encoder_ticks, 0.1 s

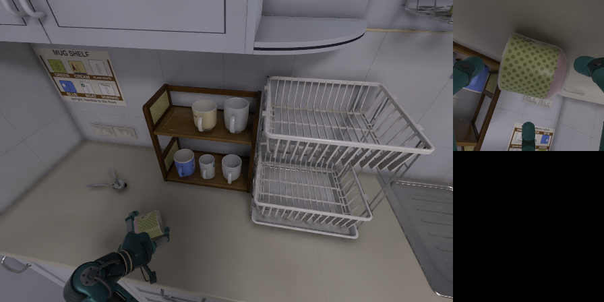R joints -58 11 108 -64 -110 -43, 453 254 82, 80 13 -59, -8 99 12, 113, tips 0 -64 153, 57 33 153, -56 32 152. Torso joints 672. Base. Head -1 41. Camera 114 -2 725, 75 -2 -66, -2 -100 0
1388,2176,3278,1317,791,1564,113,0,-64,153,57,33,153,-56,32,152,672,0,0,2048,2033,2519

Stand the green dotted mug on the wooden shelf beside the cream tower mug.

1461,2132,3383,1520,784,1732,113,0,-64,153,56,32,153,-57,32,152,672,0,0,2048,2033,2519
